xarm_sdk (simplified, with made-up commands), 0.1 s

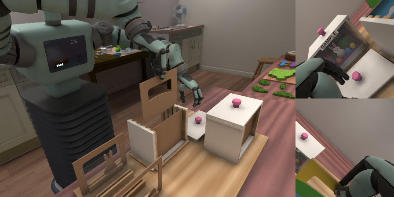R 616 -34 1052, 7 2 -100, 98 -20 6, 0, tips 13 32 105, 14 44 106, 5 37 59. L 611 171 877, 0 0 -100, -99 12 0, 38, tips 13 -14 104, 18 -64 105, 4 -65 105. Base. Camera 877 -419 1207, -56 70 -43, 80 60 -7
right.set_servo_cartesian([616.5, -33.5, 1051.7, 176.4, -1.7, 78.7])
right.set_gripper_position(0)
right.move_thumb(13.0, 32.3, 104.7)
right.move_index(13.8, 44.3, 105.8)
right.move_middle(5.3, 36.8, 58.5)
left.set_servo_cartesian([611.0, 171.0, 876.9, 180.0, -0.1, -96.9])
left.set_gripper_position(400)
left.move_thumb(12.8, -14.0, 104.3)
left.move_index(17.7, -64.3, 105.4)
left.move_middle(3.6, -64.7, 104.9)
base.move(0.0, 0.0, 0.0)

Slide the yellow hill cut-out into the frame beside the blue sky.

right.set_servo_cartesian([616.4, -30.9, 1050.2, 176.4, -1.8, 78.8])
right.move_thumb(14.1, 36.2, 103.7)
right.move_index(14.0, 41.6, 105.3)
right.move_middle(5.3, 36.7, 59.3)
left.set_servo_cartesian([610.9, 171.0, 877.0, 180.0, -0.1, -96.9])
left.set_gripper_position(401)
left.move_thumb(13.1, -14.1, 104.3)
left.move_index(17.7, -64.5, 105.4)
left.move_middle(3.6, -65.5, 105.0)
base.move(-0.1, 0.2, 0.0)
